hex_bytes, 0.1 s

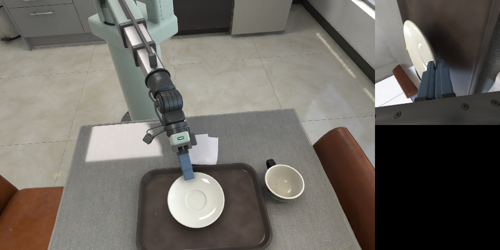R -26 656 368, 23 60 -77, -16 80 57, 4. Camera 706, -3 76 65, 100 4 0

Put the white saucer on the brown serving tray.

7F68148427E97E67EFFFF
